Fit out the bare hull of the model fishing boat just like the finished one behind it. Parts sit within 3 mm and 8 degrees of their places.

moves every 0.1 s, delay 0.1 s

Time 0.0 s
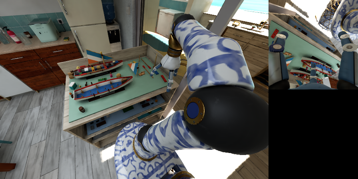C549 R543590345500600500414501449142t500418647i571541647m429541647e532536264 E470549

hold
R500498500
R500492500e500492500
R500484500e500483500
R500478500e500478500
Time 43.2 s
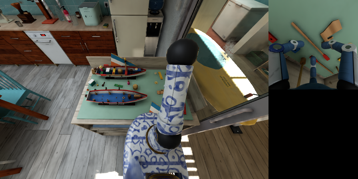C557 R583671355499600502474498597051t500465638i528516635m472516635e539550315 E500557

R546510478498522500500t500500498
R530511485499513500500
R516512492499506500500i502501500
R506508498500502499500
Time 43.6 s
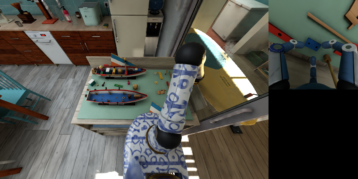C557 R599675347498600500501500600052t500466636i529517636m471517636e549555319 E500557

R502503500
hold
hold
hold
R500509499t500502498i499500500e499506506
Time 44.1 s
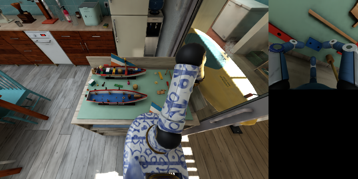C557 R601677346499600500503500600053t500466636i530517635m471517636e551556320 E500557

R501518498500501499500t500503498i496498499m503498499e503511510
R501521499t500502498i498499498m501499498
R500519499t500501500i498499499m501499499
R500512500t500502500i496498499m504498499
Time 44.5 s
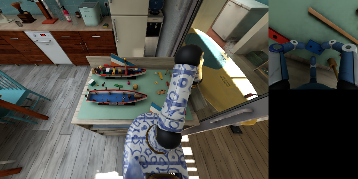C557 R602683346500600499504501600048t500468634i528516635m472516635e552560323 E500557

Rt500505498i493496497m507496497
Rt500499500i501500500m500501500
Rt500502498i498499498m502499498
Rt500499500i499500500m501500500
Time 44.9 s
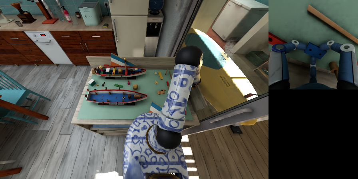C557 R602686346500600500504500600040t500471633i524514633m476513633e553561324 E500557

Rt500502500i499500500m501500500
Rt500505500
Rt500506500
Rt500505500
R500500500t500500499i497498498m503498498
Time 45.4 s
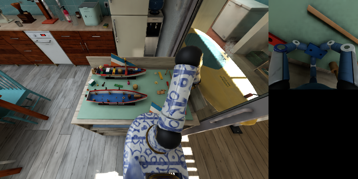C557 R602686346500600500504500600039t500474633i524514633m476514633e553561324 E500557

R500501500t500499499i495497498m504498498
Rt500499499
R500501500t500501500m504498499
hold
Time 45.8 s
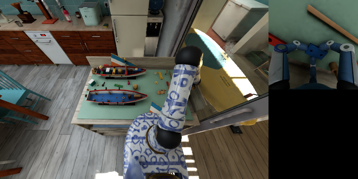C557 R602687346500600500504500600036t500475632i523512632m476513632e554561325 E500557

hold
hold
Rt500501499
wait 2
R496493499499499500500
R490485499499497500500
R473479498500491500500
R455478497500483500500
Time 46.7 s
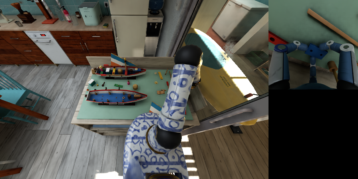C557 R600684345500600499502501600036t500475632i523512632m476512632e551559323 E500557

R443477496500475500500
R437478496499470501500
R435478496499466501500e469476467
R435479495499463501500m505499498e472478465
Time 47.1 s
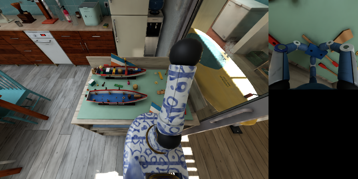C557 R578674344500600500469500595036t500475632i523512632m476512632e539547311 E500557

R434478495499460501500e478480463
R434478495499460501500
R434478496500461501500i495499498
R435478496500462501500
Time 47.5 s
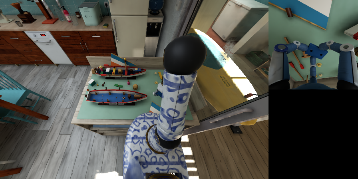C557 R550665342500600499423501564036t500475632i523512632m477513632e529538295 E500557

R436479496499465501500
R437481496499469501500
R443490497500476501500
R453500497500483501500
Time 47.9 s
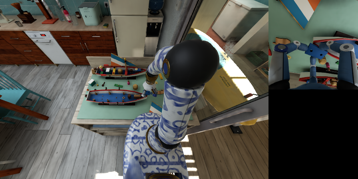C557 R522656340501600499401501517036t500475632i523512632m477513632e526535284 E500557

R470509499499491501500
R485514500500496501500
R495510500
hold
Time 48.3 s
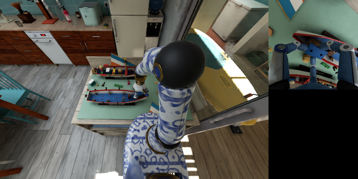C557 R508659339500600499400500500036t500475632i523512632m477513632e522536286 E500557

hold
hold
hold
R501501501500501502500
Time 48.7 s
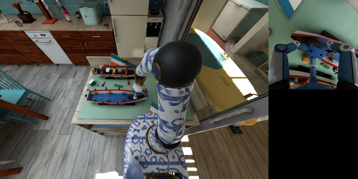C557 R508660339500600499400500500036t500475632i523512632m477513632e521536286 E500557

R501502502499501505500
R502502502499501505500t500500501
R501503501
R500505500
